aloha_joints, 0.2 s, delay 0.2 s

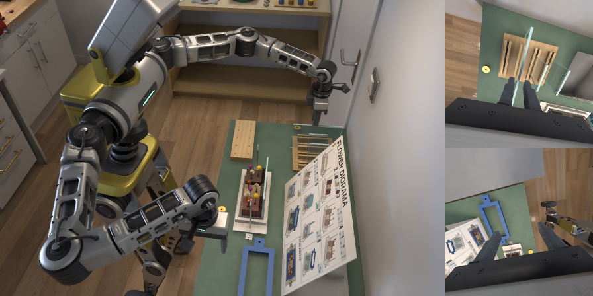R joints 79 70 -73 118 90 -98 129, 378 -299 234, 0 -1 -100, -99 -14 0, 78. L joints 88 38 -99 51 -85 81 -156, 578 345 158, 0 0 -100, 18 -98 0, 20. Torso joints 468. Base. Camera 581 -750 1065, -23 67 -71, 96 30 -2
[1.534, 0.662, -1.727, 0.893, -1.480, 1.418, -2.730, 0.18, 1.383, 1.216, -1.282, 2.052, 1.562, -1.705, 2.257, 0.71, 0.468, 0.000, 0.000, 0.000]

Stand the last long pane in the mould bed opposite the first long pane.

[1.495, 0.650, -1.728, 0.870, -1.485, 1.381, -2.739, 0.18, 1.383, 1.216, -1.282, 2.052, 1.562, -1.705, 2.257, 0.71, 0.468, 0.000, 0.000, 0.000]
